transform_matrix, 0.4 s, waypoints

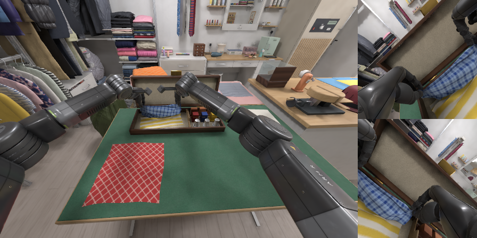R 752 -33 908, 22 0 -98, 97 11 21, 0, tips 14 40 125, 24 48 125, 6 52 125, -10 43 56, -22 42 51. L 745 171 904, 22 0 -97, -97 11 -22, 0, tips 15 -39 125, 23 -52 126, 2 -47 125, -10 -43 56, -22 -42 51. Base. Head -3 30. Camera 172 -4 1270, 77 -4 -64, -5 -100 1
right matrix: -0.107 0.970 0.217 0.752 0.994 0.111 -0.004 -0.033 -0.027 0.215 -0.976 0.908; gripper: 0.000; thumb: 0.014 0.040 0.125; index: 0.024 0.048 0.125; middle: 0.006 0.052 0.125; ring: -0.010 0.043 0.056; little: -0.022 0.042 0.051
left matrix: -0.104 -0.969 0.224 0.745 -0.994 0.108 0.003 0.171 -0.027 -0.222 -0.975 0.904; gripper: 0.000; thumb: 0.015 -0.039 0.125; index: 0.023 -0.052 0.126; middle: 0.002 -0.047 0.125; ring: -0.010 -0.043 0.056; little: -0.022 -0.042 0.051
base: 0.000 0.000 0.000
head: -0.051 0.524

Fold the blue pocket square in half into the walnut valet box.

right matrix: -0.109 0.979 0.174 0.748 0.994 0.112 -0.003 -0.032 -0.022 0.172 -0.985 0.891; thumb: 0.017 0.063 0.116; index: 0.020 0.037 0.120; middle: 0.005 0.043 0.120; little: -0.021 0.042 0.051
left matrix: -0.105 -0.977 0.183 0.733 -0.994 0.108 0.004 0.171 -0.023 -0.182 -0.983 0.887; thumb: 0.017 -0.062 0.115; index: 0.021 -0.041 0.121; middle: 0.005 -0.038 0.119; little: -0.021 -0.042 0.051
